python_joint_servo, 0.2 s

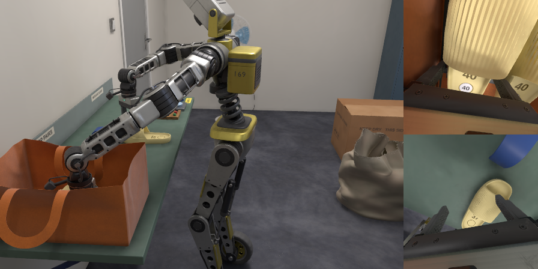R joints 83 -6 -99 71 -93 79 -160, 414 108 918, -3 2 -100, 84 -54 -3, 104. L joints 18 81 -49 48 104 -63 -24, 257 695 826, -3 0 -100, 27 -96 -1, 103. Torso joints 465. Base. Camera -349 1453 1486, 28 -88 -38, -95 -31 0
right.servo_j([1.440, -0.109, -1.723, 1.235, -1.619, 1.381, -2.784])
right.gripper.move(0.104)
left.servo_j([0.306, 1.421, -0.847, 0.846, 1.817, -1.100, -0.426])
left.gripper.move(0.103)
torso.move(0.465)
base.move(0.000, 0.000, 0.000)

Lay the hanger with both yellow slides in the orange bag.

left.servo_j([0.308, 1.423, -0.846, 0.847, 1.816, -1.103, -0.425])
